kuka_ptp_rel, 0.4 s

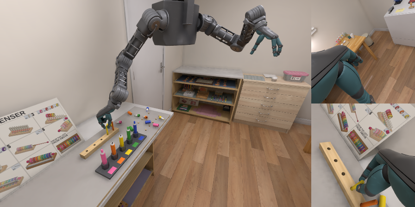R joints -34 26 29 93 1 -80 104, 158 -660 94, 1 0 -100, -50 -86 -1, 1, tips 15 34 125, 17 55 126, 6 44 74, -10 40 66. L joints 50 39 -42 118 38 -98 49, 543 168 477, 0 0 -100, -100 0 0, 96, tips 15 12 123, 21 -106 124, 4 -106 125, -13 -107 122. Torso joints 728. Base. Camera 893 -798 570, -75 50 -43, 56 83 -1

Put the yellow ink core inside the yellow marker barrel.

R: PTP_REL {A1 -2.09, A2 0.27, A3 3.12, A4 6.02, A5 1.67, A6 -4.58, A7 -1.95}
R: GRIP(0.0)
R: SET_thumb({thumb_x 0.9, thumb_y 2.6, thumb_z 0.0})
R: SET_index({index_x 0.3, index_y -2.0, index_z -0.4})
R: SET_middle({middle_x -0.1, middle_y -0.3, middle_z -4.6})
R: SET_ring({ring_x 0.0, ring_y 0.1, ring_z -5.3})
